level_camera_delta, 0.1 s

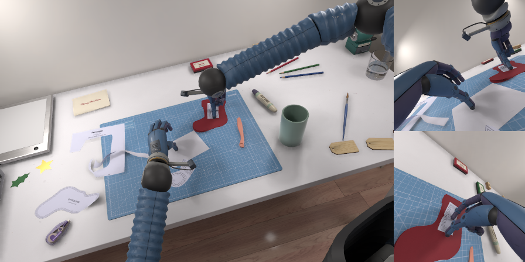R -7 831 847, 0 100 -2, 18 2 98, 9, tips 15 14 144, 23 52 142, 5 24 83, -9 23 72. L -163 810 697, 16 71 69, 30 63 -72, 55, tips 15 -6 144, 23 -76 142, 6 -77 142, -10 -77 137. Camera 850, -7 74 67, 100 9 0

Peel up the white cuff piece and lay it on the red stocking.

R500503500500500500502t499499500i499504499m500500500r500499499 L501506501501500500507t499512496i500500500m500500500r500500500
